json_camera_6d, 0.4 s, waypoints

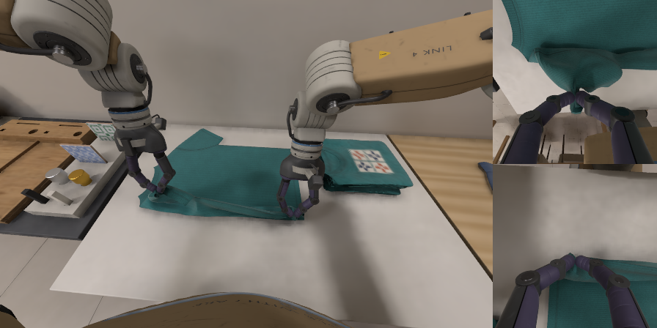R 116 115 400, -3 91 40, -100 -6 5, 0, tips 0 -8 146, 0 8 147. L -206 52 377, -3 84 54, 100 6 -5, 0, tips 0 9 146, 0 -7 146. Base. Head 5 49. Camera 446, 0 -65 -76
{"right": {"position": [0.116, 0.115, 0.400], "rotation": [-0.067, 0.399, -0.914, -0.997, -0.059, 0.048], "gripper": 0.000, "thumb": [0.000, -0.008, 0.146], "index": [0.000, 0.008, 0.147]}, "left": {"position": [-0.206, 0.052, 0.377], "rotation": [0.078, -0.535, 0.841, 0.997, 0.064, -0.052], "gripper": 0.000, "thumb": [0.000, 0.009, 0.146], "index": [0.000, -0.007, 0.146]}, "base": [0.000, 0.000, 0.000], "head": [0.081, 0.862]}

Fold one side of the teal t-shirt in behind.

{"right": {"position": [0.117, 0.109, 0.414], "rotation": [-0.067, 0.336, -0.939, -0.997, -0.056, 0.051], "gripper": 0.000, "thumb": [0.000, 0.020, 0.130], "index": [0.000, -0.031, 0.120]}, "left": {"position": [-0.204, 0.041, 0.413], "rotation": [0.075, -0.492, 0.868, 0.997, 0.065, -0.050], "gripper": 0.000, "thumb": [0.000, -0.019, 0.129], "index": [0.000, 0.031, 0.120]}, "base": [0.000, 0.000, 0.000], "head": [0.081, 0.862]}
